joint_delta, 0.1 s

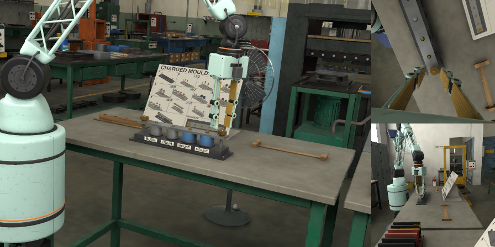R joints 55 29 113 1 40 61, 422 -548 131, 0 2 -100, 89 -46 -1, 52. Torso joints 83. Base. Camera -1044 -1097 481, 88 42 -23, 44 -89 8

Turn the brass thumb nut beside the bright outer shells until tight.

R499512510489468508500 B500500500
